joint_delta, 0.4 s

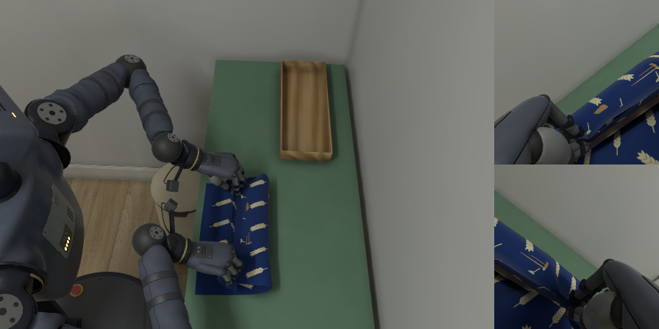R joints 69 25 -88 130 12 -112 96, 469 -50 64, 36 -5 -93, 92 -14 36, 0, tips 15 41 125, 22 52 126, 5 52 126, -12 47 122, -28 49 109. L joints 59 60 -74 136 16 -71 74, 497 172 64, 36 -5 -93, -92 13 -36, 0, tips 17 -41 124, 23 -52 126, 8 -47 126, -13 -47 122, -28 -49 110. Torso joints 590. Base. Camera 454 -542 1107, 6 61 -79, 100 -9 1

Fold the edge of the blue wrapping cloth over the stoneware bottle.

R471507477477468533509500t505536481i496478490m500489494r500501500l500500500 L463491486473459524511500t502466482i496523489m497509495r500499500l500500500 B500500500
